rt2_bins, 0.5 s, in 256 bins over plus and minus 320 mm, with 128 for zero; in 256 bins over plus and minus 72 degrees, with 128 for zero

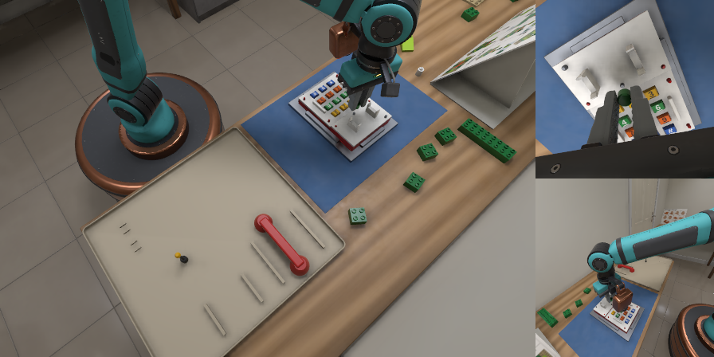R 733 200 86, 0 -1 -100, -50 -86 1, 15. Camera 846 -274 646, -27 33 -91, 81 59 -3

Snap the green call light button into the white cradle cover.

0 128 128 126 128 128 128 255
